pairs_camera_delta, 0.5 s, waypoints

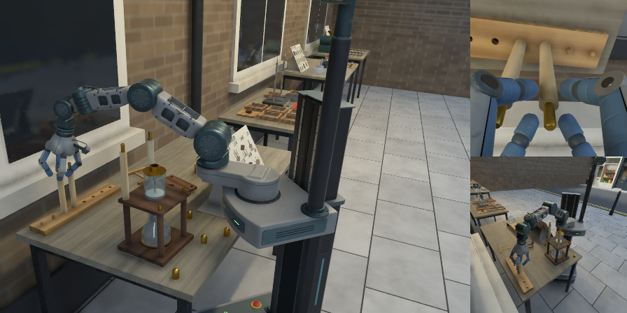R -649 59 1424, -29 87 40, -86 -5 -52, 39, tips 0 -29 157, 30 0 157, 0 29 157, -29 0 158. Base. Camera 835, 6 -92 -39

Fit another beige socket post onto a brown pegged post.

position x=-1 y=+33 z=+14 rotation rx=+0.0 ry=-0.1 rz=+0.1 index index_x=+0 index_y=+0 index_z=+0 middle middle_x=+0 middle_y=+0 middle_z=+0 ring ring_x=+0 ring_y=+0 ring_z=+0 | base forward=+0 left=+0 turn_left=+0.0
